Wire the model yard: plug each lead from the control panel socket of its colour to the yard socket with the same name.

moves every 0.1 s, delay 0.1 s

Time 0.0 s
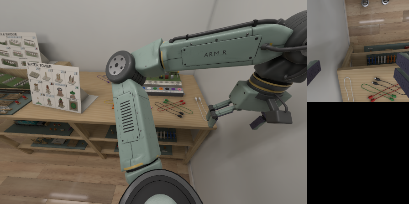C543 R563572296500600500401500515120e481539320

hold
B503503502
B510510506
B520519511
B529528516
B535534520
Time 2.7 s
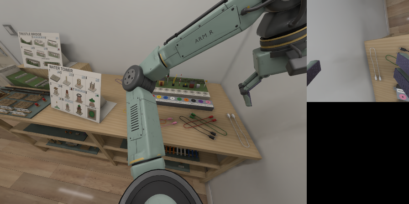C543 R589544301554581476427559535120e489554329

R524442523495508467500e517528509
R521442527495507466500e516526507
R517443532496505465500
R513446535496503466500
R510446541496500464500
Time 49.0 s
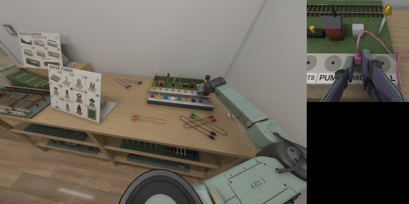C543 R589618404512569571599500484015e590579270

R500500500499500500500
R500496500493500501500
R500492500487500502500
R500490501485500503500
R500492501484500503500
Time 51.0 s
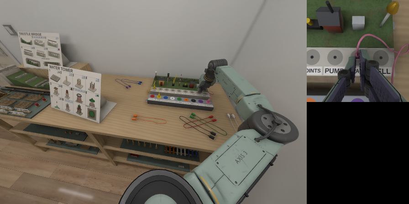C543 R588615404507591542599500484006e582569289

R500521502
R500520502
R500519502
R500512502
R500505501
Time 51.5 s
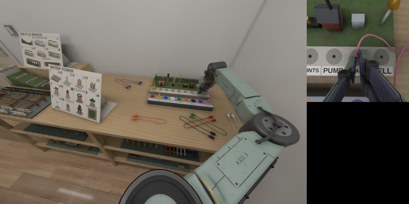C543 R589616404507590544599500484006e583570288

R500503502
hold
R500503502500500500500
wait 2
R500503501500500500512
R500502501
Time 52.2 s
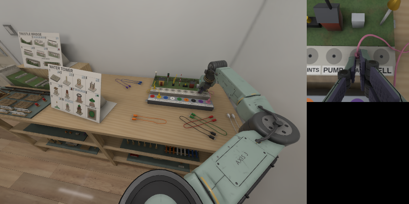C543 R589616403507591542599500484006e582569288

hold
R500501501
R498497500
R498489497
R497475493
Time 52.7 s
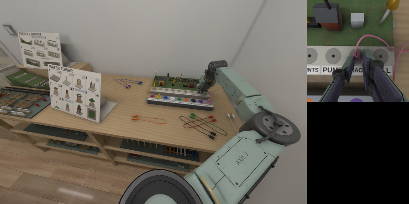C543 R589615403507591542599500484017e582569287

R495464489499502500500
R485467487497506500500
R472477487494511501500
R458488485491516502500
R448494481489520502500
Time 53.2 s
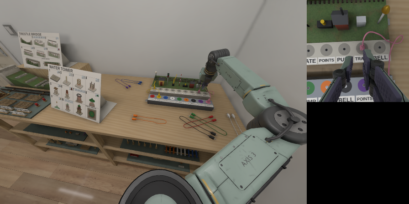C543 R582601398510592538597499476018e581559285

R443498479488522503500
R442499479488523504500
R442500479488524505500
R442500479488524506500
R442500478489524508500
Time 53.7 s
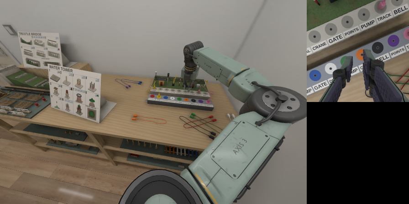C543 R554600387515598514581496441018e573550293

R442500478489524509500
R444500478490524509500
R445501479491524509500
R444504479492524510500
R444509479493524512500
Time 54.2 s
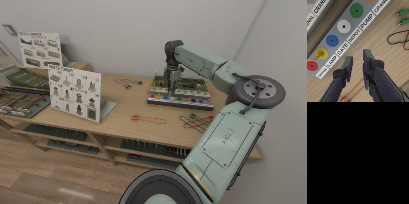C543 R525599375502600493550493413018e566547300

R444514478494524512500
R445517477495525512500
R444518477496525513500
R447518478497524513500
R449517478498523513500
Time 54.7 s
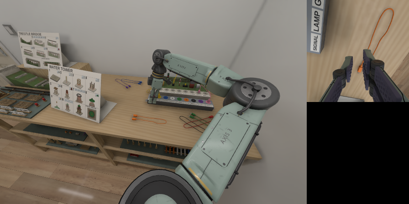C543 R496606364478597488510490401018e567550301

R455515480499520512500
R470510487500514509500
R482506493500508505500
R493502498
R497500499500501501500
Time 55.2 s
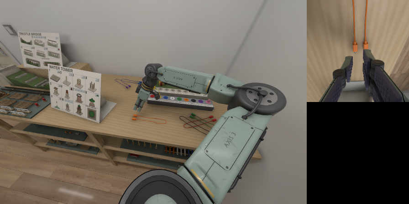C543 R477613355461592495482487402018e569552299

R500500500
hold
hold
hold
R500502501500500503500
R500506501499501507500
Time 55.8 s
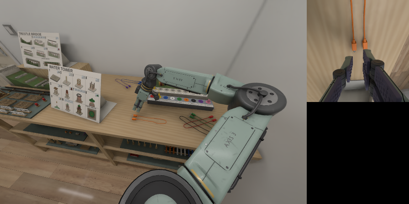C543 R477613355460591495482487403018e570552299

R501514502498502515500
R501521502497503522500
R501525502496504524500e524565484
R501523502497503520500
R500521501498502513500
